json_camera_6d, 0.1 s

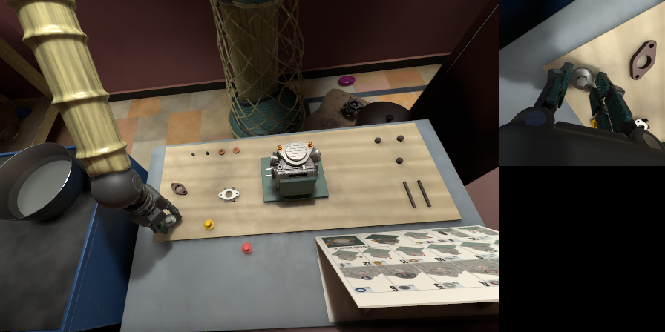R -235 149 661, 10 47 88, 64 -70 30, 40. Camera 670, -10 -47 -87
{"arm": {"position": [-0.235, 0.149, 0.661], "rotation": [-0.758, -0.536, 0.372, 0.645, -0.702, 0.302], "gripper": 0.040}}

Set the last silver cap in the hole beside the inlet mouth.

{"arm": {"position": [-0.234, 0.150, 0.665], "rotation": [-0.763, -0.526, 0.376, 0.638, -0.705, 0.309], "gripper": 0.040}}
